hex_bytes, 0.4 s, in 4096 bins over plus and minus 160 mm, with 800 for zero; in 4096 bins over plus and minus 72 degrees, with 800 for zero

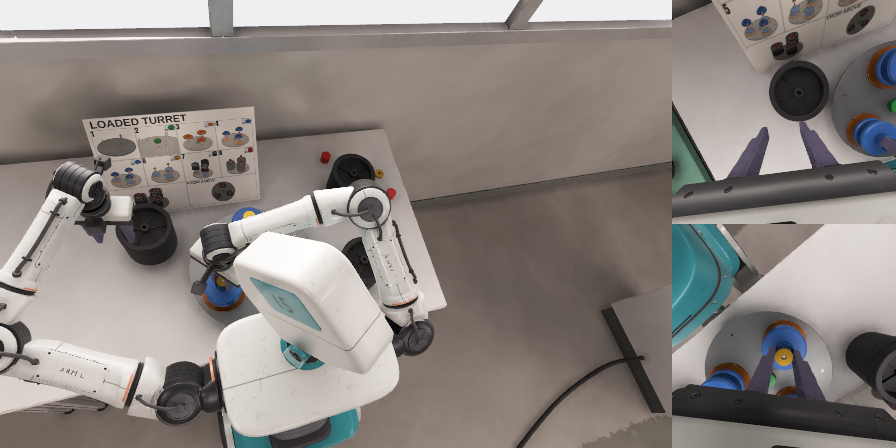R -71 1048 315, 0 100 0, -86 0 51, 31. L -323 992 389, -1 100 0, 100 1 8, 57. Base. Camera 1196, 19 89 42, 98 -20 0

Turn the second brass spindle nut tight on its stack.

8038038037FF8028319718008008008008008008DE800800800
